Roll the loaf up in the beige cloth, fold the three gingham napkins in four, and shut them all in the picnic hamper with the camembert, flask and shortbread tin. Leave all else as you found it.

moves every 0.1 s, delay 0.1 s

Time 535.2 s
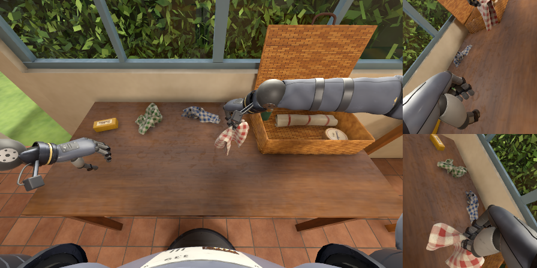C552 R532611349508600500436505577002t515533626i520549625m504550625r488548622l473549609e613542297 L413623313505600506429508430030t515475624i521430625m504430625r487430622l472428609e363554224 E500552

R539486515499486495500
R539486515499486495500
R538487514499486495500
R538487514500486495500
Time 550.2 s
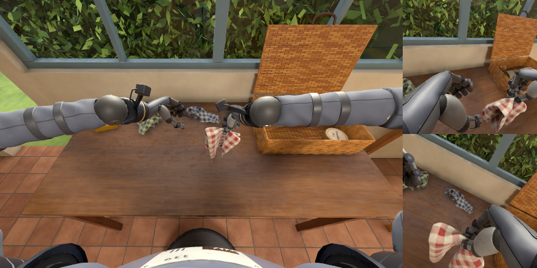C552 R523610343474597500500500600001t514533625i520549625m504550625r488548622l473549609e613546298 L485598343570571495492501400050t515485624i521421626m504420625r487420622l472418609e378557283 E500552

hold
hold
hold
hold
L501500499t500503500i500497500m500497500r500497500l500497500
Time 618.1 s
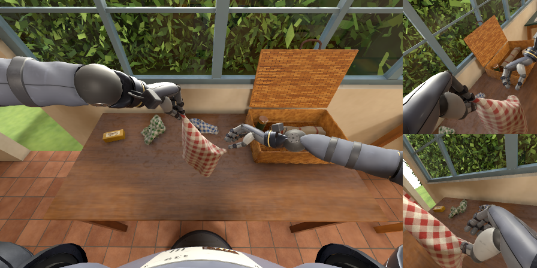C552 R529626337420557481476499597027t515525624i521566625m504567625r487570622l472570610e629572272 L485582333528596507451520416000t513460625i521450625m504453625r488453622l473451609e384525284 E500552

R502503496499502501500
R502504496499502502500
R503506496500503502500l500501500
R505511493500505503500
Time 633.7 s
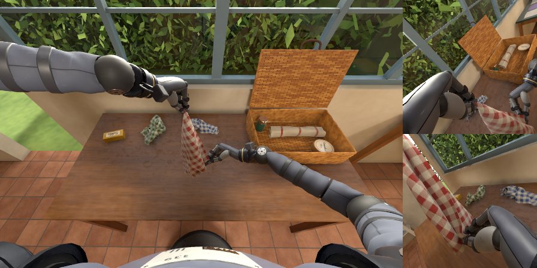C552 R509650330419545462460504591000t516540625i522552626m505549626r488547621l473549609e610607269 L488584342522597508440520423000t513460625i521450625m504453625r488453622l473451609e390522290 E500552

R506492489501503492500 L504503513502505503500
R506490490501503492500 L504503513502505503500
R507489490501502492500 L504503514502505503500
R506489489501502492500 L504503514502505503500
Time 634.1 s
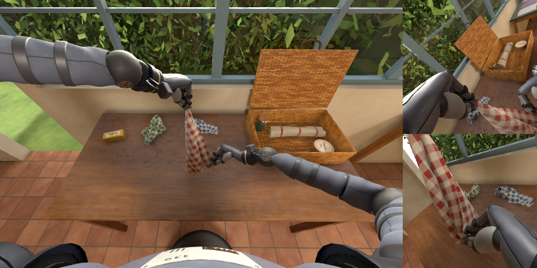C552 R512647326423555467465506593000t516540625i522552626m505549626r488547621l473549609e618597271 L490586347518598509433519428000t513460625i521450625m504453626r488453622l473451609e394521293 E500552

R505488490502503492500 L505502514502505503500e512496507
R505487490502503492500e509491494 L505503514502505503500
R505486491501503492500e507495492 L505502515502506503500
R505485492502503491500e505498492 L504503515502506504500
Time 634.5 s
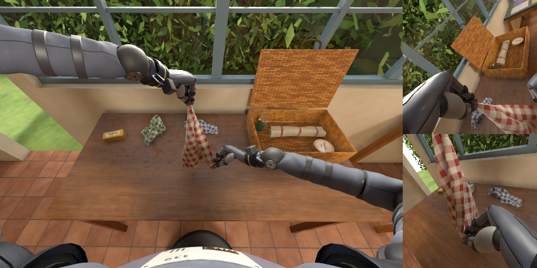C552 R515642321429565471469508595000t516540625i522552626m505549626r488547621l473549609e623589270 L492587354514598511427518434000t513460625i521450625m504452626r488453622l473451609e399519297 E500552

R504484493502503491500e504499494 L504503515502505504500
R504484494502503491500e503497497 L505503515502505503500
R503483494501503491500 L505503515503506503500
R503482494501503491500 L504504515503506504500
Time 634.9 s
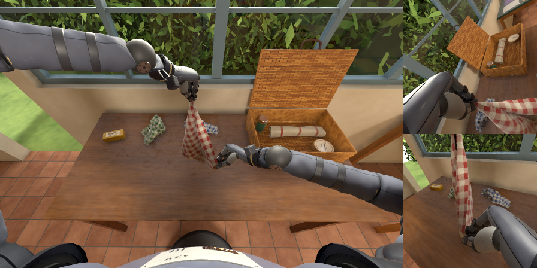C552 R518635319437574477475509596000t516540625i522552626m505549626r488547621l473549609e625588268 L493588360510599512421515441000t513460625i521450625m504452626r488453622l473451609e404522301 E500552

R503481495502503491500 L505503515502505504500
R502481495502503491500 L505503515502505503500
R501481496502503491500 L505503515502506503500
R501480497502503492500 L504503515502506503500
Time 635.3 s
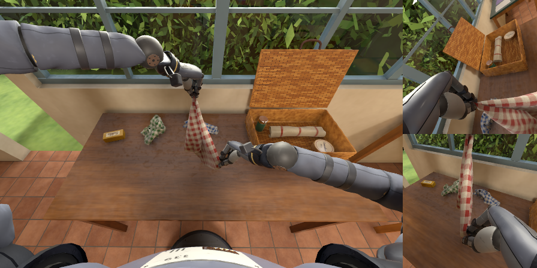C552 R519628316447582482481509598000t516540625i522552626m505549626r488547621l473549609e625587269 L495590367505599515416512448000t513459625i521450625m504452626r488453622l473451609e408526305 E500552

R501480498501503492500 L504503514502505503500
R500480498501503491500 L504503514502505503500
R500480499502502491500 L504503514502505503500
R500480500502502492500 L504503514503505504500
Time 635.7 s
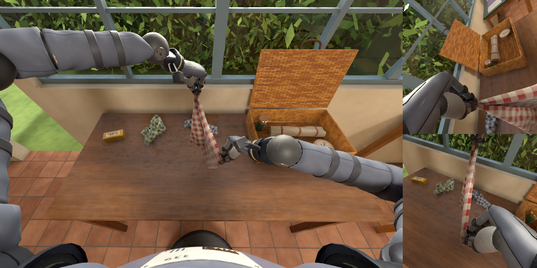C552 R520619316457589486487509599000t516540625i522552626m505549626r488547621l473549609e622586275 L497591373502599517411510456000t513459625i521450625m504452626r488453622l473451609e412531309 E500552

R499480501501503492500 L504502514503504503500
R499481501501503493500 L504502513502504503500
R499481501501502493500 L503502513502504503500
R499482501501502493500 L503502512502505503500e512504505
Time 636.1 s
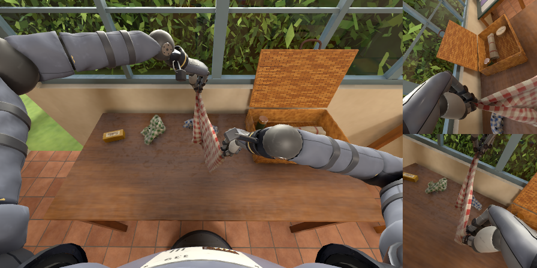C552 R521611317466594490492508599000t517541625i522553626m505548626r488547621l473549609e617584284 L499593379499598520408506462000t513459625i521451625m504452626r488453622l473451609e417534312 E500552

R498482502501502493500e484488523 L502502512502504503500
R498483502501501493500 L502502511502504502500
R498484503501501494500 L502501511502503502500
R498486502500501495500 L502501511502503502500
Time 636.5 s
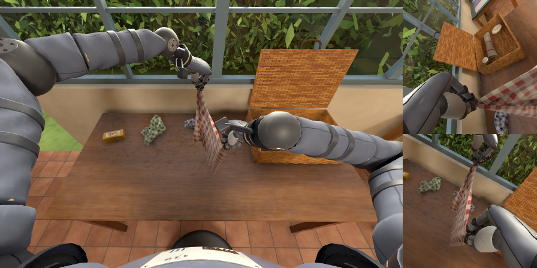C552 R520603318476597493496506600000t517542625i523554627m505548626r488547621l473549609e611580293 L500594384496598522405503469000t513459625i521450625m504451626r488453622l473451609e421537314 E500552

R498487502500501495500 L501502510502503502500
R498488502501501495500 L501502509502503502500
R498489502501501496500e490486512 L501500508502502502500
R498491501500501497500e495486509 L500500507502501502500
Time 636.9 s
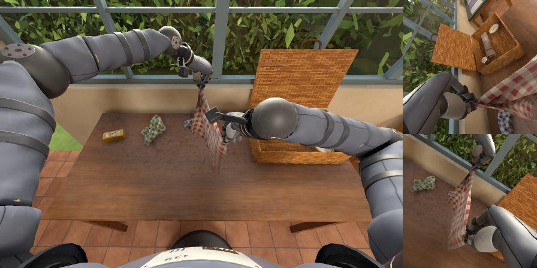C552 R520598320482598495499505600000t518543625i523555627m505548626r488547621l473549609e605576300 L501595387495597523404502473000t513459625i522451625m504451626r488453622l473451609e426539315 E500552

R499494500e497490505 L500500505501501501500
Rt499517493
hold
R500501498500499500500 L498500503501499500500
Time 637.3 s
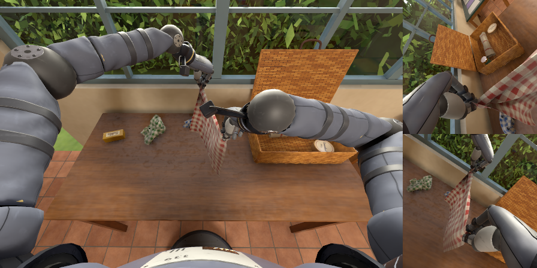C552 R520594321486599496501505600000t518544624i523556627m505547626r488547621l473549609e603571302 L502595389494597524403500475000t513459625i522451625m504452626r488453622l473451609e428540316 E500552

hold
hold
hold
hold
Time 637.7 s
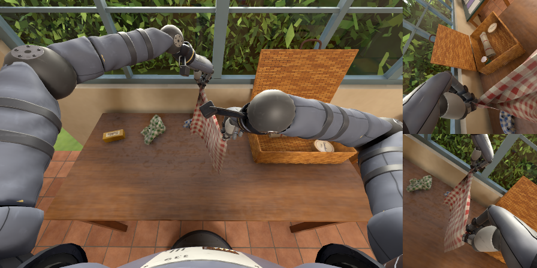C552 R520594321486599496501504600000t518544624i523556627m505547626r488547621l473549609e603571302 L502595389494597524403500475000t513459625i522451625m504452626r488453622l473451609e428540316 E500552

hold
hold
hold
hold
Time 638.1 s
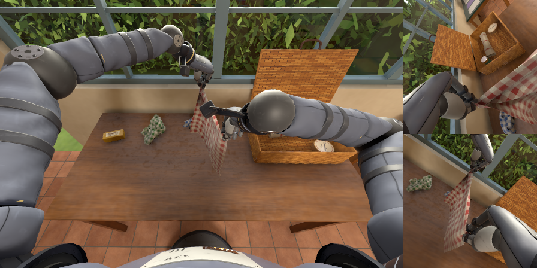C552 R520594321486599496501504600000t518544624i523556627m505547626r488547621l473549609e603571302 L502595389494597524403500475000t513459625i522451625m504452626r488453622l473451609e428540316 E500552

hold
hold
hold
hold
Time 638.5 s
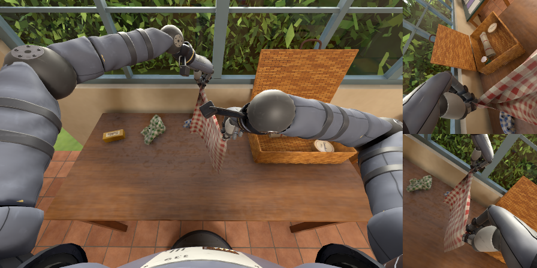C552 R520594321486599496501504600000t518544624i523556627m505547626r488547621l473549609e603571302 L502595389494597524403500475000t513459625i522451625m504452626r488453622l473451609e428540316 E500552

hold
hold
R503501501 L495500500
R507501503 L492500498502500500500
R509500503500498500500 L490499497
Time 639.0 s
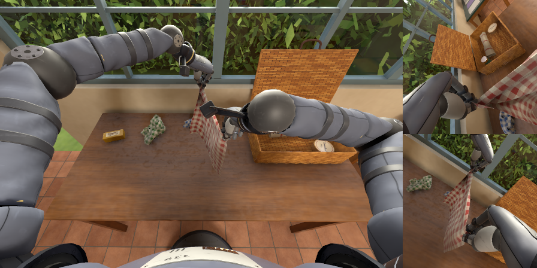C552 R520594321486599496501504600000t518544624i523556627m505547626r488547621l473549609e604571302 L502595388494597525403500475000t513459625i522451625m504452626r488453622l473451609e427540316 E500552

R510500503 L490499496502500501500
R512501504500498500500 L489500496502501501500
R513501505500498500500 L489500495
R514500507500497500500 L488500495502501500500
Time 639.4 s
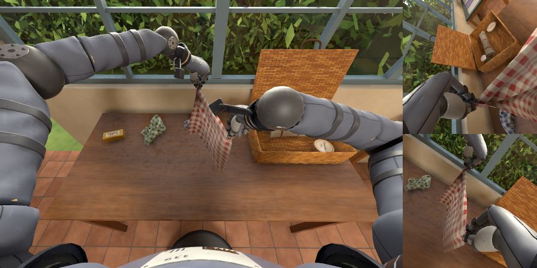C552 R525594323487599496499504600000t518544624i523555627m505547625r488547621l473549609e609571298 L498595387493596527403500476000t513459625i522450625m504452626r488453622l473451609e422539314 E500552

R514500508500497500500 L488500494
R514501509501496500500 L487500492502501501500e486493494
R514501509501496500500 L487500491502501501500
R515500510501496500500 L488500489502501501500
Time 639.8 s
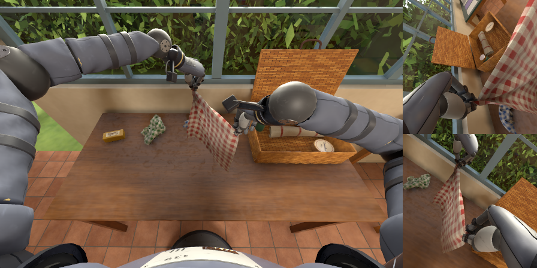C552 R530594326487599496496504600000t518544624i523555627m505547625r488547621l473549609e615570293 L494595385494595529403500477000t513459625i521450625m504452626r488453622l473451609e416538312 E500552

R516500512501495499500 L488500488502501500500
R516500513501495499500 L488500487502501500500
R515500514501494499500 L488501486502501501500
R514500515502494499500 L489500485502502501500
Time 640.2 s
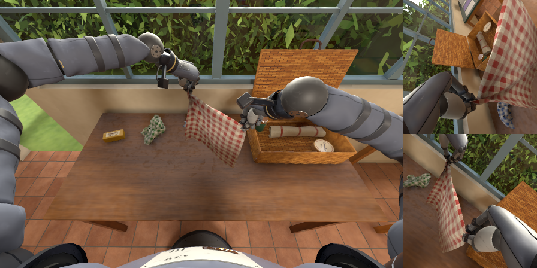C552 R537595331489599496488503599000t518544624i523555627m505547625r488547621l473549609e621569287 L488595379494594533402501479000t513459625i521450625m504452626r488453622l473451609e409536309 E500552

R514500516502494500500 L490500483502502500500
R513499517502493500500 L491500482503501500500e485492489
R512499518502492499500 L492500481503501501500
R511500518502492498500 L493500480502502501500
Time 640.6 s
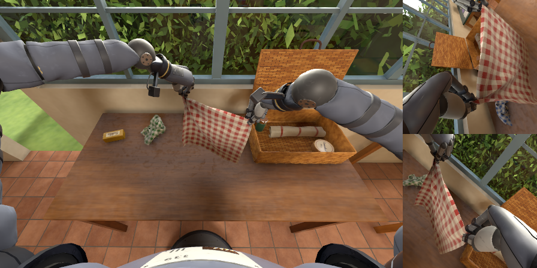C552 R543595338490599497478501598000t518544624i523555627m505547625r488547621l473549609e624568282 L484595373494593537402501481000t513459625i521450625m504452626r488453622l473451609e402534304 E500552

R510500519502492499500 L494501479502502501500
R508499520502492499500 L496500478502502500500
R507499520502491499500 L497500477502502500500
R506499520502490498500 L498500476503501501500e491492490
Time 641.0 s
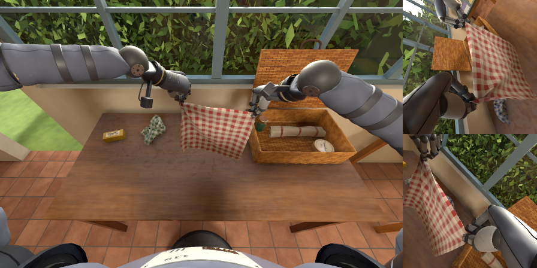C552 R547594347492600499467499594000t517544624i523554627m505547625r488547621l473549609e625568282 L482595364494591541401500484000t513459625i521450625m504452626r488453622l473451609e396532299 E500552

R505500520502490498500 L500500475503501501500e493491491
R503500519502490499500 L502500475503502500500e494494492
R502500519503490499500 L503500475502502500500
R500499520503489498500 L504500475502502501500
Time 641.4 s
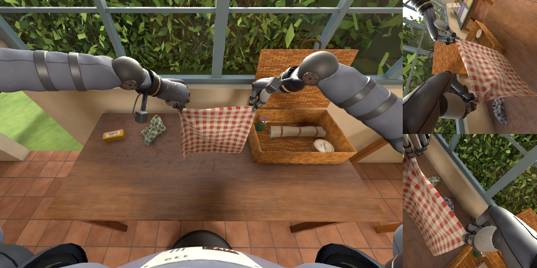C552 R549594356495600500453497588000t517544624i523554627m505547625r488547621l473549609e623568284 L482595353494589545401501486000t513459625i521450625m504452626r488453622l473451609e393529295 E500552

R498500519503489498500 L506500474503502501500
R496500518502489498500 L507501475503502500500
R495500517502488498500 L509501475502502500500
R493499516503488498500 L511500475502502501500
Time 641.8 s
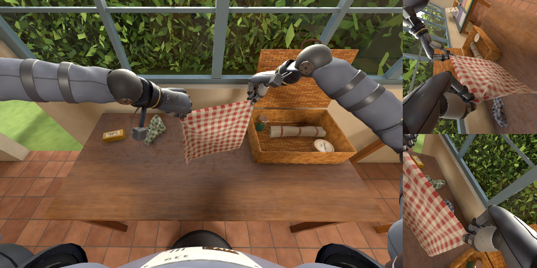C552 R549594364497600503439496579000t517544624i523554627m505547625r488547621l473549609e619568289 L484595343495587549401500489000t513459625i521451625m504452626r488453622l473451609e390529293 E500552

R492500516503488498500e490498511 L512500475502502501500
R492500515503488498500 L513500476503502500500
R491500513503488498500 L514500478503501500500
R489499511503488498500 L515501479502501500500
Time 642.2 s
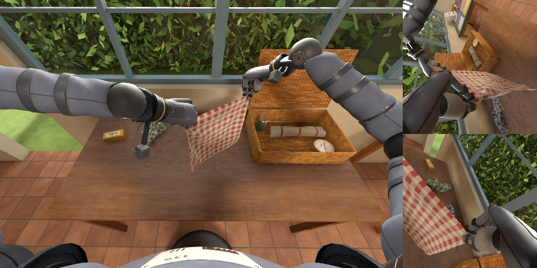C552 R546594371499600507425495566000t516544624i523554627m505547625r488547621l473549609e614568294 L489595332496585552400500492000t513459625i521450625m504452626r488453622l473451609e391531295 E500552

R488499511502489499500 L516500479502502500500e514501511
R488500510502489498500 L516500480502502500500e514499511
R487500508503488498500 L517500481503502500500e517501513
R487500506503488498500 L517500482503502500500e519500513
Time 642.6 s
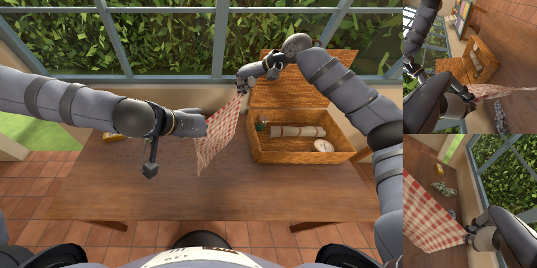C552 R541594376500600510415495552000t516544624i523553627m505547625r488547621l473549609e608568300 L496595324497583555400500494000t513459625i521451625m504452626r488453622l473451609e396531299 E500552

R487500506503489498500 L517500484e521500513
R486500505503489498500 L517500485502501501500e522502514
R486499503502489499500 L517500486502501501500e523503514
R486500502502489499500 L517500488503502500500e524501512
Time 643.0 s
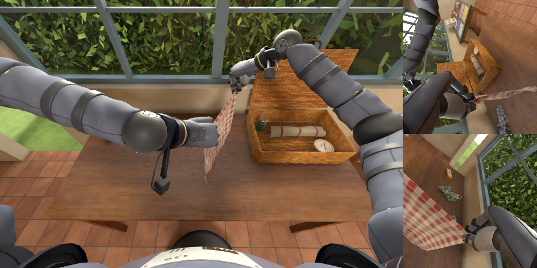C552 R535594379501599514407496536000t516544624i523553627m505547625r488547621l473549609e602568304 L503594317498581558400500496000t513459625i521451625m504452626r488453622l473451609e405532305 E500552

R487499502502490498500 L517501489
R487499501502490498500 L516500490502501500500
R487500500502490498500 L515500491502501500500
R488500499502491499500 L514500492502501500500
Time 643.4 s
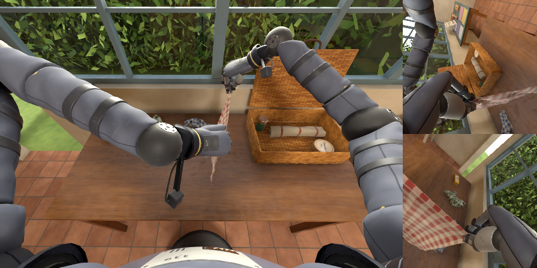C552 R529594379501599517402497521000t516544624i523553626m505548626r488547621l473549609e597567307 L511595312499579561400500498000t513459625i521451625m504452626r488453622l473451609e415532310 E500552

R488500499502492499500 L514500493502501500500
R490500499502493499500 L513500494
R491500499501493499500 L512500494501501500500
R492500499501493499500 L510500495501501500500
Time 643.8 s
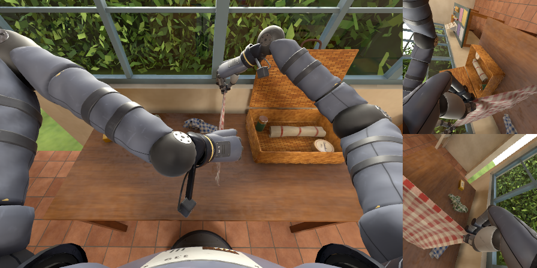C552 R524594379500598520400498509000t516544624i523553626m505548626r488547621l473549609e593567309 L517595309499578563400500499000t513459624i521451625m504452626r488453622l473451609e423533313 E500552

R492499499501494499500 L509500495501501499500
R495499500501497499500
R498500500
R500500500
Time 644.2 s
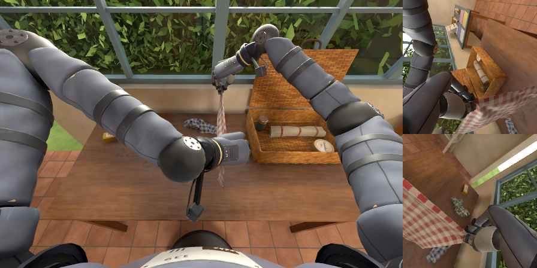C552 R521594379500598521400500501000t516544624i523553626m505548626r488547621l473549609e590567311 L520595308501577564400501500000t513459624i521451625m504452626r488453622l473451609e428534315 E500552

L500500499
hold
hold
hold
